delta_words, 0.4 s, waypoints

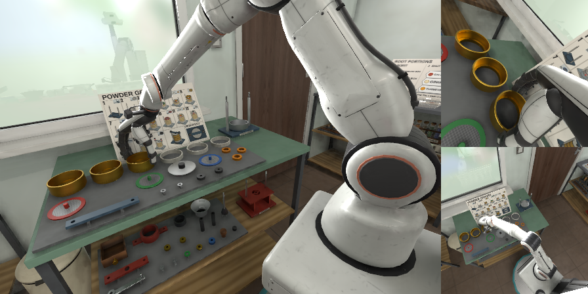R -324 340 667, 1 100 0, -89 0 45, 106, tips 21 3 176, 34 131 178, 9 131 178, -14 57 94, -30 55 84. Base. Camera 392, -2 43 90, 100 6 0

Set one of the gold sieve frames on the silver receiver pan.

R right 0 tipaway 0 close 25t501520500i499491500m500490499r500500496l501501497 B500500500
